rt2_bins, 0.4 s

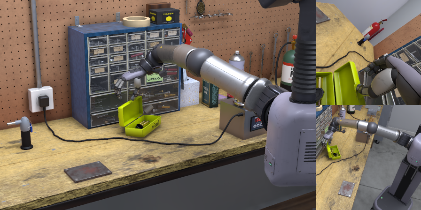R 478 -603 128, 20 3 -98, 96 16 21, 33, tips 12 17 104, 18 63 105, 3 64 105, -10 64 102. Camera 497 1198 727, -7 -94 -33, -100 7 1

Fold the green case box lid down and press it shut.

0 107 136 125 128 128 86 124 129 127 128 128 128 128 128 128 128 128 128 128
